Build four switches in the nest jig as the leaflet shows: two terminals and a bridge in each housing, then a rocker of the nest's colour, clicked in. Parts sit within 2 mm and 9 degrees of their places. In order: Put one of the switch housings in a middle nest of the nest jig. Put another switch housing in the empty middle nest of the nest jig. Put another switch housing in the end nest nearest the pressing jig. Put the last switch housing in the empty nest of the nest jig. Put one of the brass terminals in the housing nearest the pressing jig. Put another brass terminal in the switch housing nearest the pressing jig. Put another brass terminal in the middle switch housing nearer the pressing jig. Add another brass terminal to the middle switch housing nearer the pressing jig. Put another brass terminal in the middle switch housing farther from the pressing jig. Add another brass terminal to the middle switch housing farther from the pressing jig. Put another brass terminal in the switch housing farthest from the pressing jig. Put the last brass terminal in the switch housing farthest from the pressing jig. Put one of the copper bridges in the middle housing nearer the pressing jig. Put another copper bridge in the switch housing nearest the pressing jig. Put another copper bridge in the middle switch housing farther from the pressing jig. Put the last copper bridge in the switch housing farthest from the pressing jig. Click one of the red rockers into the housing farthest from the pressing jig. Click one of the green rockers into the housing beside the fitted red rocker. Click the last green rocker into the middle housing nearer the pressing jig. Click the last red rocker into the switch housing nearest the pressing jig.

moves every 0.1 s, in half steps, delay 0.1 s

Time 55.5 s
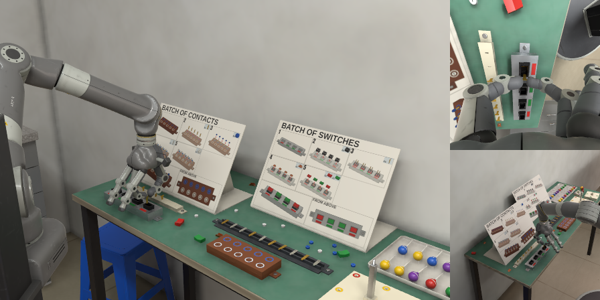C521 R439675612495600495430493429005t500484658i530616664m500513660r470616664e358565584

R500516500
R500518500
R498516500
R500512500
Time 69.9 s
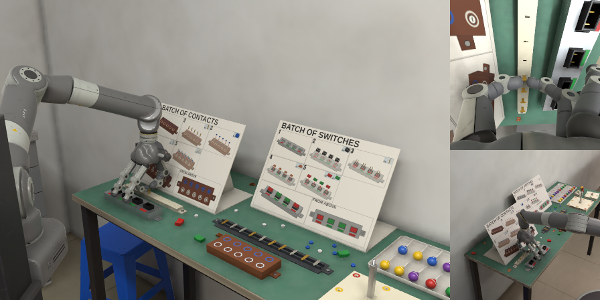C521 R436683644495600495430493429006t500484658i530618663m500513660r470620661e362582595

R493464493
R483452485i500502498r500498502
R463458467
R445474450
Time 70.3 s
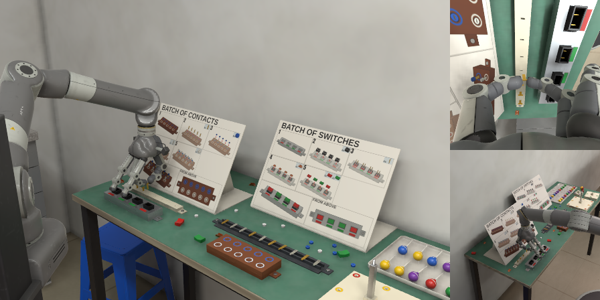C521 R434676643495600496430493429006t500484658i530617664m500513660r470617663e360577592

R442490448
R455502458
R470512472
R482514483
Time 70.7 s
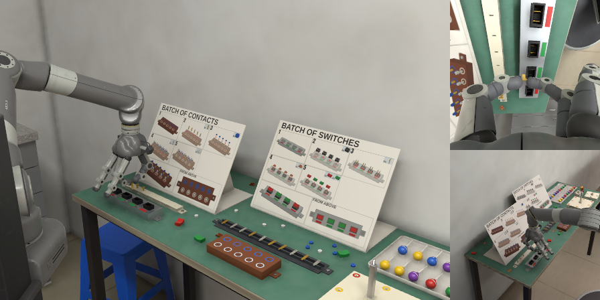C521 R423673633495600496430494429006t500484658i530615665m500513660r470616664e349570584

R493508493
hold
R500500500
hold
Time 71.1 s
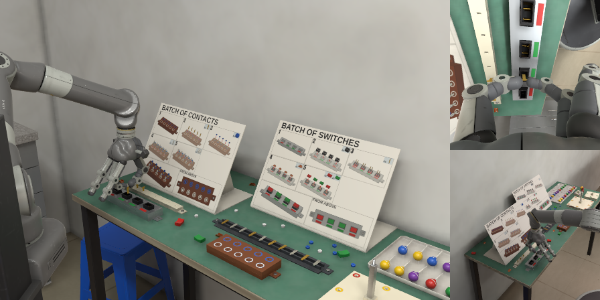C521 R421675630495600495430493429006t500484658i530615665m500513660r470616664e347570584

R500502500
R500508498
R498516498
R498518500
R500516500
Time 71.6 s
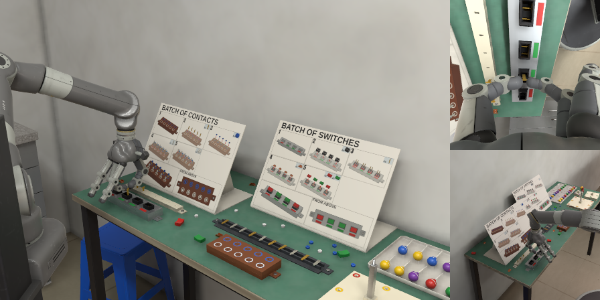C521 R421676630495600495430493429006t500484658i530615665m500513660r470616664e347570584

R500514498
R500510500
R500506500
R500504500
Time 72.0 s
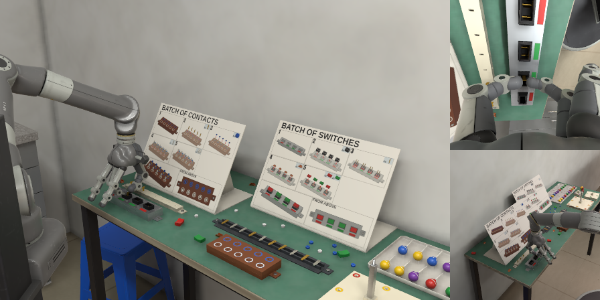C521 R420680630495600495430493429006t500484658i530615665m500513660r470616664e347572585

R500504500
hold
hold
hold
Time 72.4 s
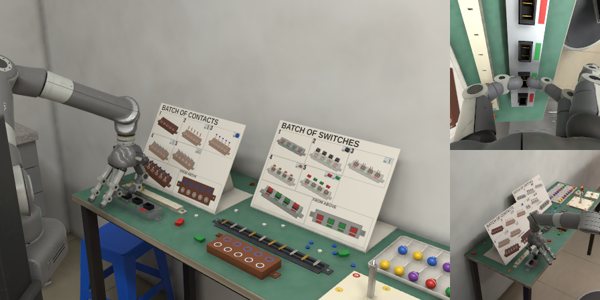C521 R420681630495600495430493429006t500484658i530615665m500513660r470616664e347572585

R500498500t500501500i500502498m500499500
R500496500t500501500i500501500m500500501
R500490500t500498500m500502500
R503486504t500497500i500502499m500503500
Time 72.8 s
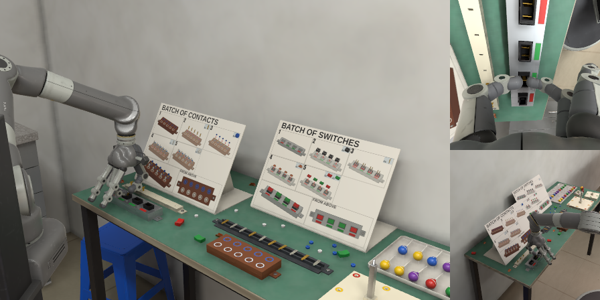C521 R420681630495600495430493429006t500484658i530614666m500513660r470616664e347572585

R510484518i500503498m500503499r500502498
R518486537t500499500i500506496r500505496
R528492556i500506495r500507494
R532498569m500501500r500506495
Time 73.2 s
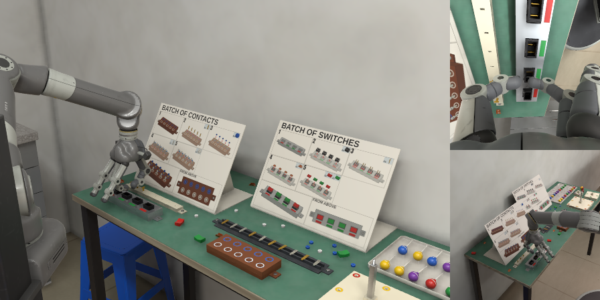C521 R422677633495600495430493429011t500481658i530617664m500515660r470617664e349573586

R531508563i500505496r500504496
R525516552i500504496
R517522535
R508526519i500503497r500501499
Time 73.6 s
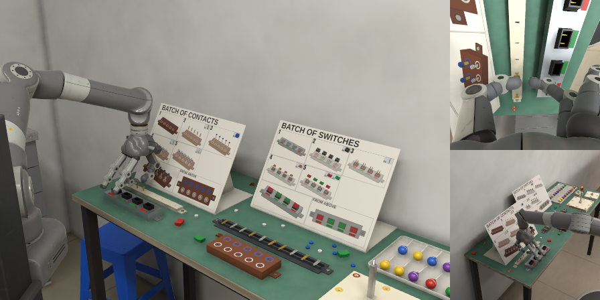C521 R429678648495600494430493429011t500481658i530622660m500516660r470623658e358581593

R503524505i500505496
R500516500i500503497
R500508500i500503497
hold
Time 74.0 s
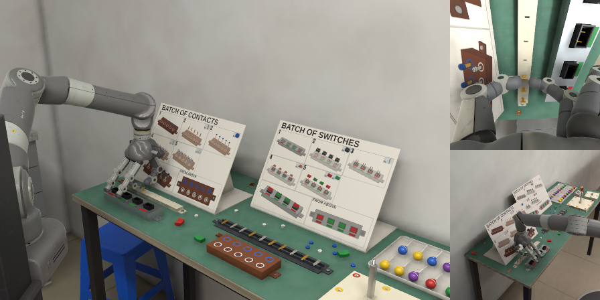C521 R430683650495600495430493429011t500481658i530624658m500516660r470624657e360584595

hold
hold
Rt500505500m500495500
hold
Rm500495500
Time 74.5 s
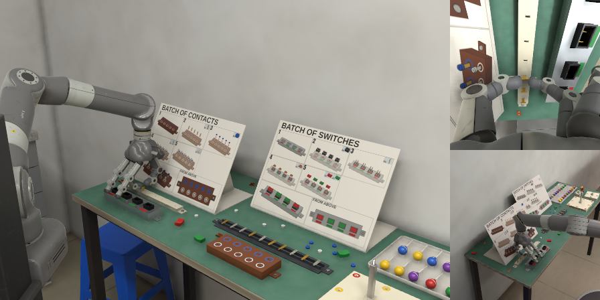C521 R430684651495600495430493429008t500483658i530625657m500514660r470624657e360584595

Rt500499500m500499500
Rt500500499i500497502m500498498r500498502
Ri500495505r500497503
Rt500501499i500494505m500497499r500496504
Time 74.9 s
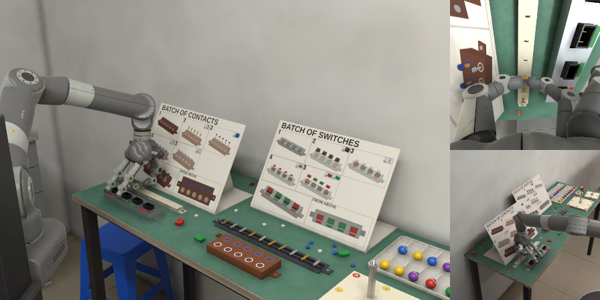C521 R430684651495600495430493429006t500484658i530623658m500513660r470623658e360584595

Ri500495505m500498499r500494505
R500494500
R500486500i500497502
R497470495i500500499r500498502
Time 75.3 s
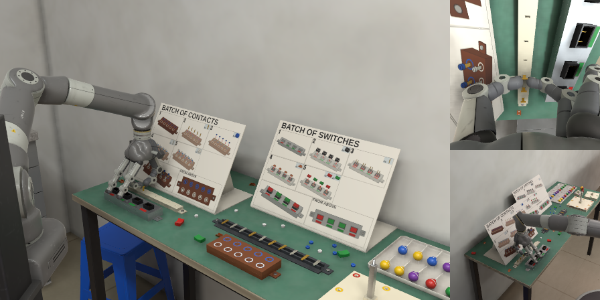C521 R430683651495600495430493429005t500484658i530618663m500513660r470618663e360584595

R491454487
R479452470i500499500r500498501
R462466446r500501499
R454484436e446464464
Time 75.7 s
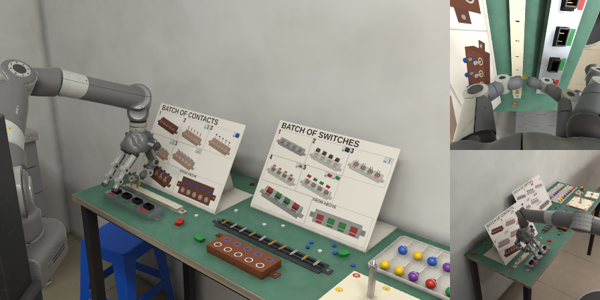C521 R427674646495600496430494429005t500484658i530616663m500513660r470615665e357578591

R457498441r500499500
R471508457
R482512473
R491512486
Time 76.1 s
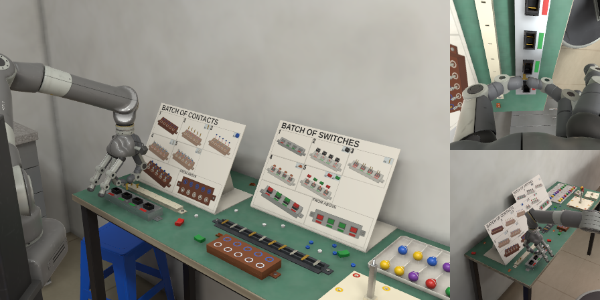C521 R419674634495600496430494429005t500484658i530615664m500513660r470614665e346571584

hold
hold
R500500500
hold
hold
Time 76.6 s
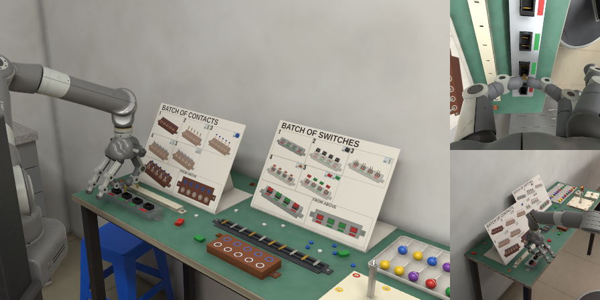C521 R418675633495600495430493429005t500484658i530615664m500513660r470614665e345571584

R500508500
R502516500
R502518500
R500516500
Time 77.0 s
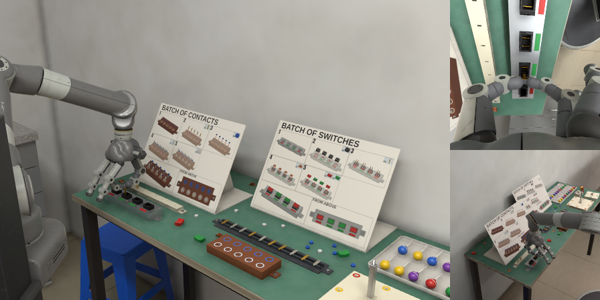C521 R418677633495600495430493429005t500484658i530615664m500513660r470614665e345572585

R500512498
R500510500
R500508500
R500506500
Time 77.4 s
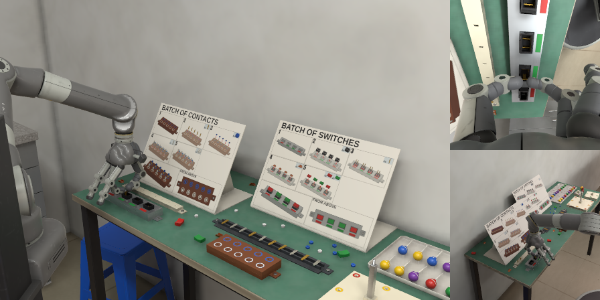C521 R418680633495600495430493429005t500484658i530615664m500513660r470614665e345573586

hold
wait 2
Rm500499500
R500496500t500499500m500499500
R500490500t500498500m500502500
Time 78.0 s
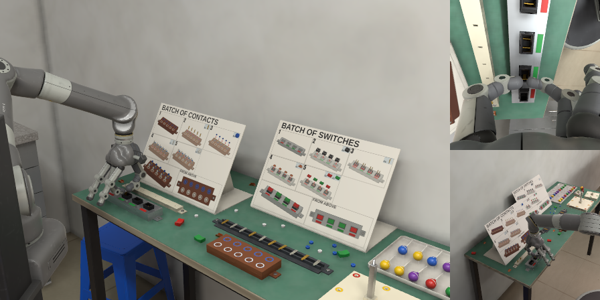C521 R418681633495600495430493429006t500484658i530615664m500513660r470614665e345574586

R501484504t500497500m500503500
R504484522t500498500i500503498m500504500r500503498
R511486545i500506496r500506496
R518494566i500506495m500501500r500507495
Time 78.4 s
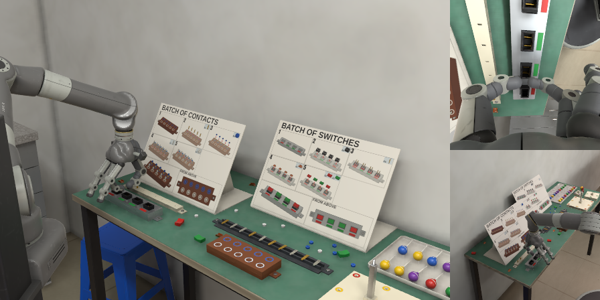C521 R418678634495600495430493429009t500482658i530615664m500515660r470614665e346573586

R522500577i500506496r500506495
R521506571i500504497r500504496
R516514560r500503497
R510522541
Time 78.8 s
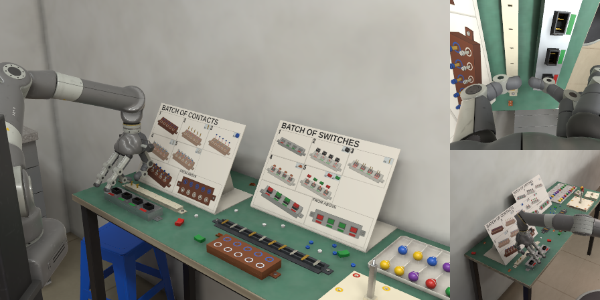C521 R423677650495600494430492429012t500481658i530624658m500516660r470622659e354581592

R506526521
R502524508
R500518502r500501500
R500508500
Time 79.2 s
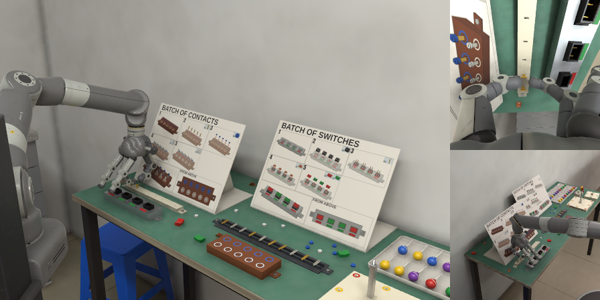C521 R424682656495600495430493429012t500481658i530624657m500516660r470624657e358586596

hold
hold
Rt500504500m500496500
Rt500505500m500495500
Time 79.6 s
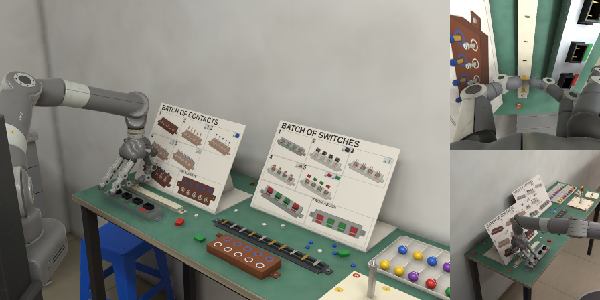C521 R424684656495600495430493429011t500481658i530624657m500516660r470625657e357587596

Rm500495500
Rt500504500m500495500
Rt500500499i500499501m500497498r500499501
R500502500i500497503r500497502
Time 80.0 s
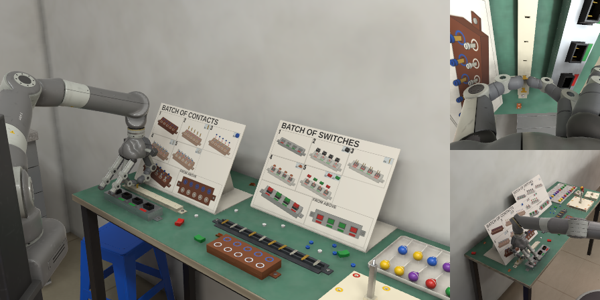C521 R424683656495600495430493429005t500485658i530624657m500513661r470625657e357587596

Rr500496503
R500500500i500497503r500497503
R500496500m500499499r500495504
R500490500
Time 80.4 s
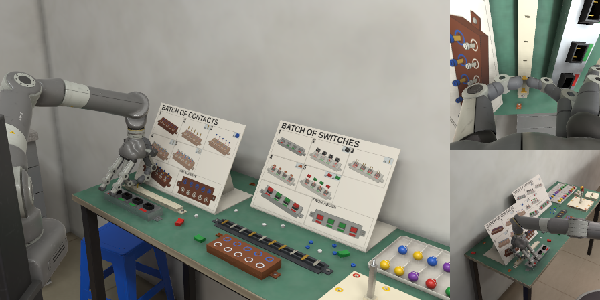C521 R424684656495600495430493429005t500483658i530621660m500512660r470621660e357587596

R500480498
R494462493
R484450483
R466458462
